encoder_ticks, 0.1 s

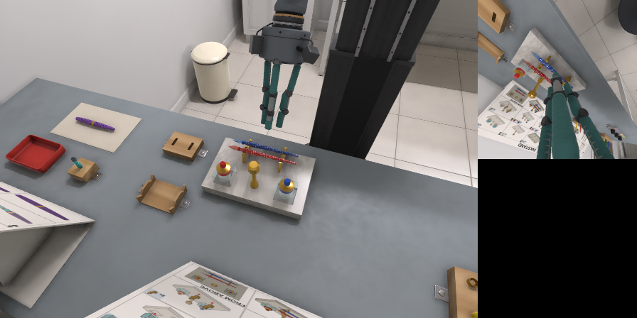R joints 86 -71 76 141 13 -78 102, 388 -195 107, 50 2 -87, -87 -1 -50, 27. Torso joints 980. Camera 828 -68 571, -54 -27 -80, -37 93 -6
3025,1240,2917,3649,2194,1159,3209,27,980

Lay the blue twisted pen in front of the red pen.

3117,1149,2806,3719,2172,1205,3202,60,979
